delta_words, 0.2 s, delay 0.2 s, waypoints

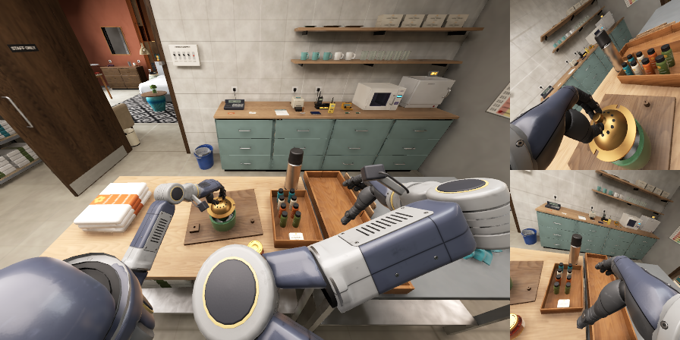R 240 332 304, -28 91 29, 39 -17 90, 96, tips 15 -12 123, 21 106 124, 4 106 125, -13 107 122, -28 104 102. L -151 540 502, 18 95 24, -55 30 -78, 14, tips 15 -31 124, 24 -60 126, 6 -58 124, -10 -43 56, -22 -42 51. Base. Camera 1613, 0 61 79, 100 0 0

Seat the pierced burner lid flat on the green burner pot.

R away 1 L left 1 down 31 tipnear 1 ccw 2 tipright 2 close 13t503485496i498511496m500505498r500501501l500500500 B500500500
